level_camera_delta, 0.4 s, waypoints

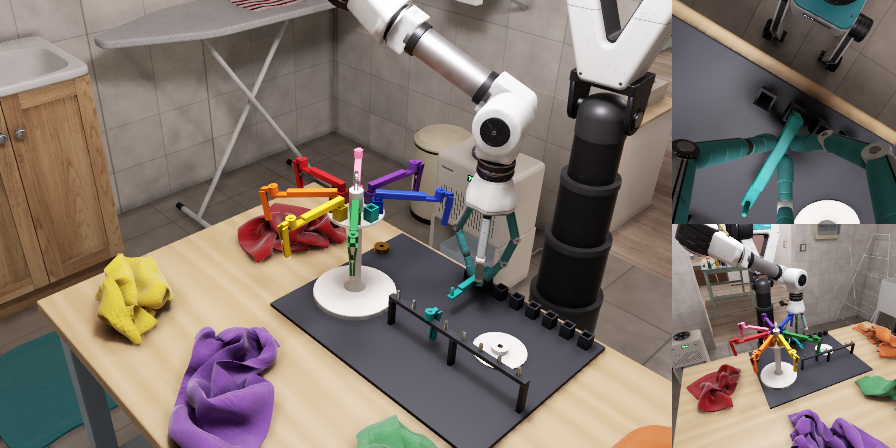R 251 750 1001, -1 100 -1, 67 0 -74, 12, tips 0 -14 199, 10 7 198, -9 7 198. Base. Camera 803, 0 54 84, 100 0 0

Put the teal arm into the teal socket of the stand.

R500450503500500500488t500507498i497496498m502494499 B500500500
